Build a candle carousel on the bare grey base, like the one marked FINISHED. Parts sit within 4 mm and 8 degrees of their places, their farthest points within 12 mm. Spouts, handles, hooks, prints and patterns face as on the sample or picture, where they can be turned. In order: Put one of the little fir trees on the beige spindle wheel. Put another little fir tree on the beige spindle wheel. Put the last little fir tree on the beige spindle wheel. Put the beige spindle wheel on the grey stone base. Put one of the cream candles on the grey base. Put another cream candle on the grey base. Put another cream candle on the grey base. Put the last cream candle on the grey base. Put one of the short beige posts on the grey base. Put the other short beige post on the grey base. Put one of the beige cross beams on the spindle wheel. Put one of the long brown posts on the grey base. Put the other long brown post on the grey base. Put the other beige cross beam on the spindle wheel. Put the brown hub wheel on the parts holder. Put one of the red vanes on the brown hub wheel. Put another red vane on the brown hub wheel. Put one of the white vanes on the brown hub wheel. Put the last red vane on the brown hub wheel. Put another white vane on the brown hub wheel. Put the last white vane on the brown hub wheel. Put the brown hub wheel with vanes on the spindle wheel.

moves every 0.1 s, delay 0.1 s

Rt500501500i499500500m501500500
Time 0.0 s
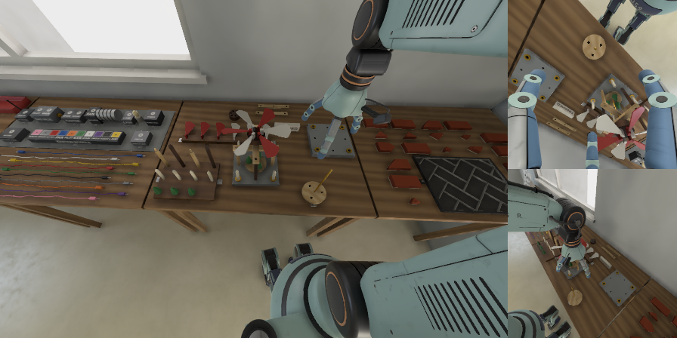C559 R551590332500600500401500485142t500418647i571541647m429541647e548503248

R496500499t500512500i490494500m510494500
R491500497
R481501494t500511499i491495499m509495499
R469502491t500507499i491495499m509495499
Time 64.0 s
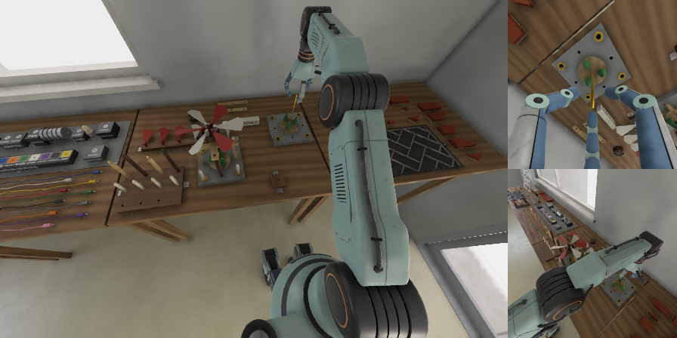C559 R545615409500600500416500445044t500470646i526515647m474515647e547557322

R497481493500499500500
R493482485
R486480474500499500500
R481480464500498500500
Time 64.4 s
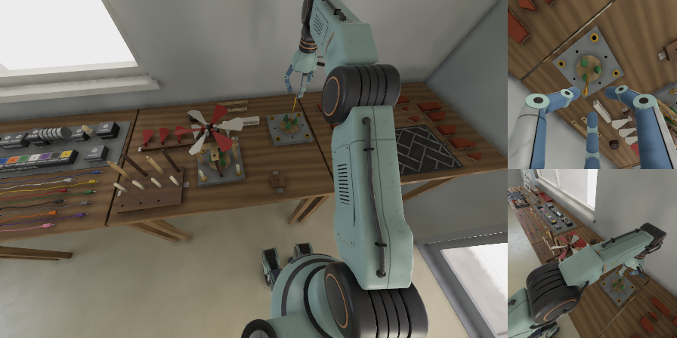C559 R543607405500600500417500445044t500470646i526515647m474515647e547551319

R477489460500497500500
R476501460500497500500
R477514464499497500500
R480520471499498500500
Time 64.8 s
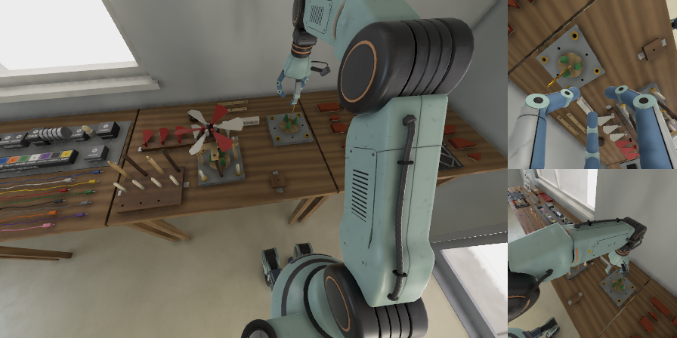C559 R532606387501600501419501441044t500470646i526515647m474515647e542528301

R486519481
R493513490
R498507496
hold
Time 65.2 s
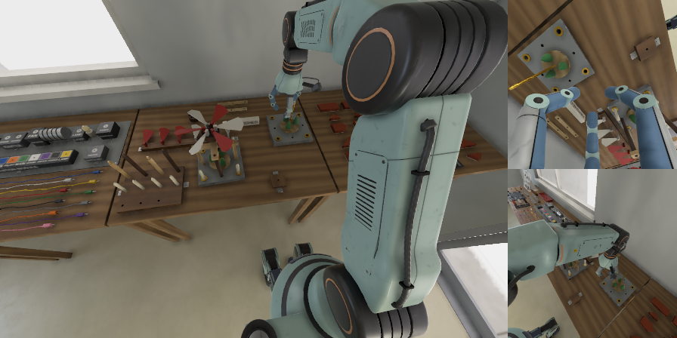C559 R528612381501600500420501440044t500470646i526515647m474515647e541525297

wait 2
R500497500
R500491501500499500500e500491501
R500482501e500480501
R499474502e500473501
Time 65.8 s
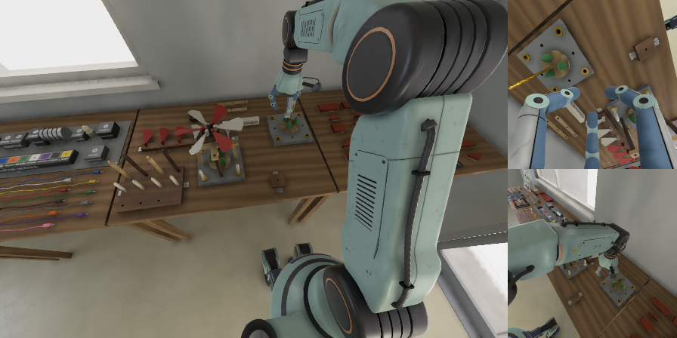C559 R528610382500600500420501439044t500470646i526515647m474515647e541523298

R499472502e500472500
R500474501e500472501
R500476501501500500500e500471501
R500481501e500472502
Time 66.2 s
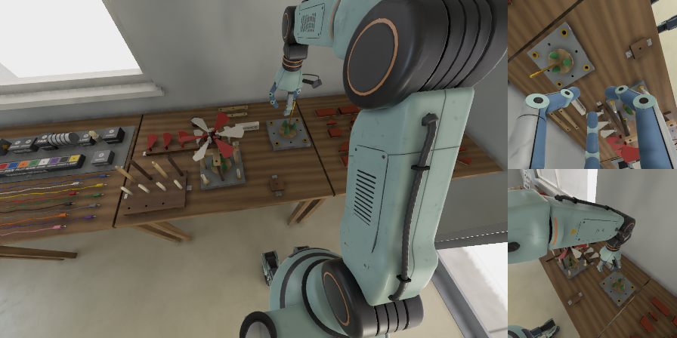C559 R528609383500600501420501439044t500470646i526515647m474515647e541521298

R500487499e500473503
R501495497499500500500e500479505
R501502497
R500504498499500500500
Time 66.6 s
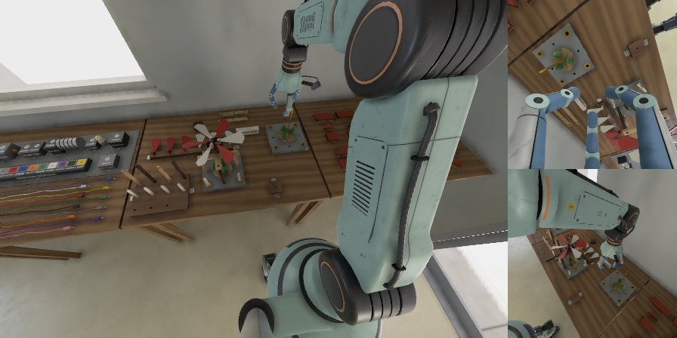C559 R528612383500600501420501439044t500470646i526515647m474515647e541520300

hold
hold
hold
B501501500
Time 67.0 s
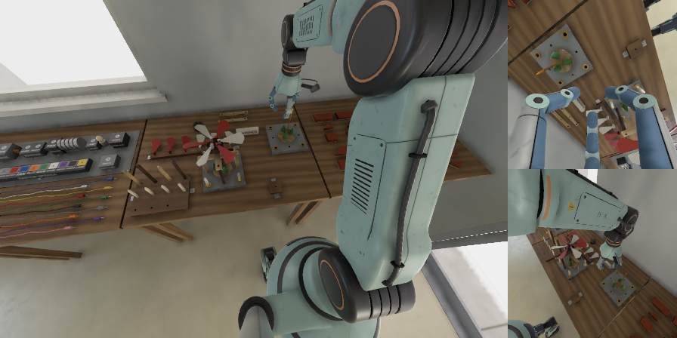C559 R528613383500600500420500439044t500470646i526515647m474515647e541521301

B504505500
B507510500
B511515500
B514520500
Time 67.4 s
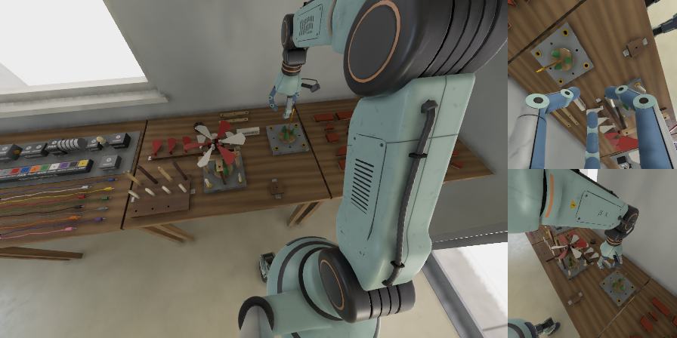C559 R527613383500600500420500439044t500470646i526515647m474515647e540521301

B517525501
B520529501
B522532500
B523533500
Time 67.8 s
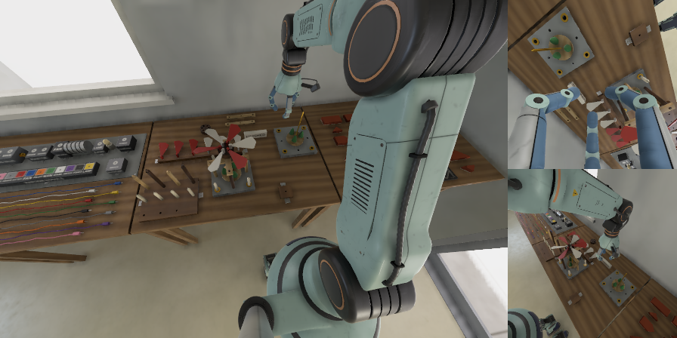C559 R527613383500600500420500439044t500470646i526515647m474515647e540521300

B524535500
B525537500
B525537500
B525536501
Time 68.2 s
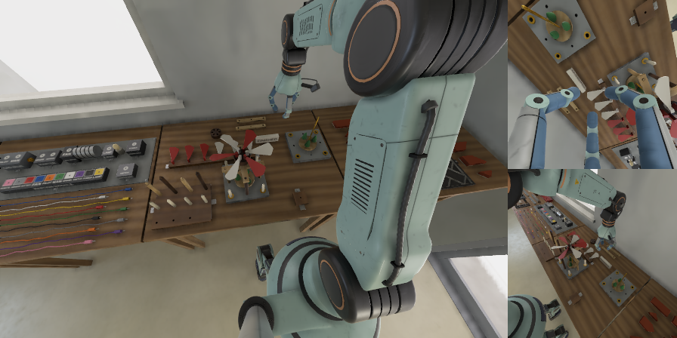C559 R528613383500600500420500439044t500470646i526515647m474515647e538521301

B524534501
B523532500
B521530500
B519527500
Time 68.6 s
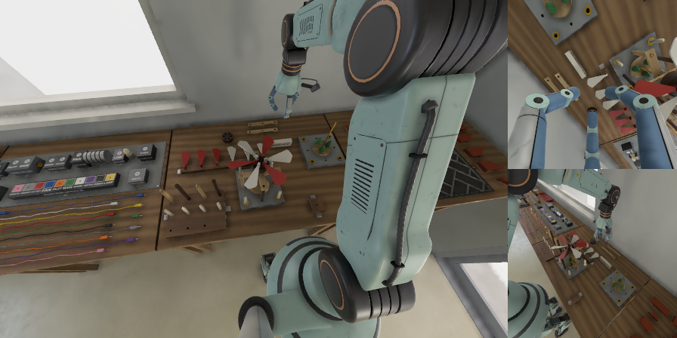C559 R528613382500600500420500439044t500470646i526515647m474515647e541521300

B515523500
B512518500
B509513500
B506508500
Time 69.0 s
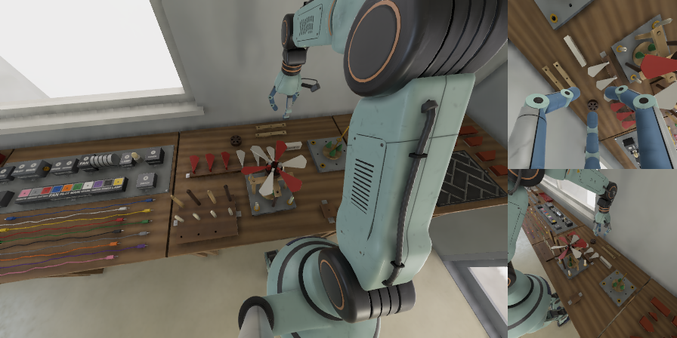C559 R528613382500600500420500439044t500470646i526515647m474515647e540521300

hold
hold
hold
hold
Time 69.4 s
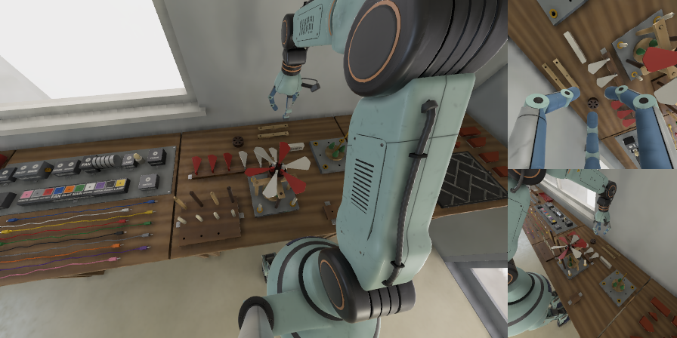C559 R528613383500600500420500439044t500470646i526515647m474515647e541521300

hold
hold
hold
R500500499
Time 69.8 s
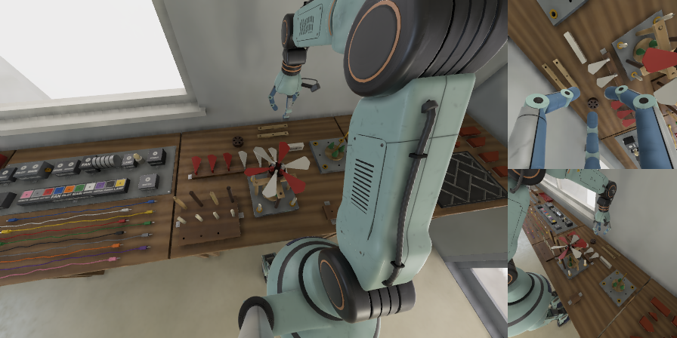C559 R528612383500600500420500439044t500470646i526515647m474515647e541521300

R497500494
R492499488
R485498477500499500500
R478498467
